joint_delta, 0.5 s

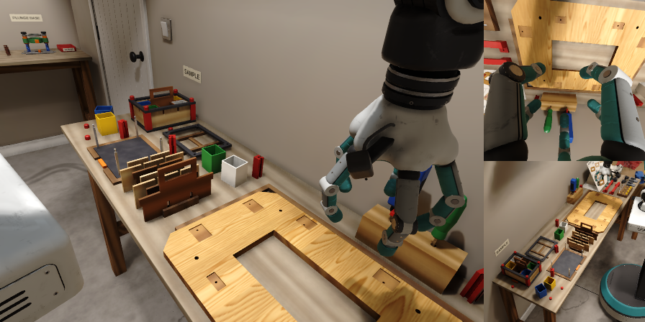R joints 37 14 115 5 45 -72, 457 -284 260, 12 -1 -99, 85 52 9, 93, tips 0 -60 147, 50 -16 147, 30 42 147, -30 42 147, -50 -16 147. Torso joints 798. Base. Camera 118 -327 484, 68 54 -51, 65 -76 7

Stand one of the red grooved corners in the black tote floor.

R516566457539446757460t500519500i479507500m487482500r513482500l521507500
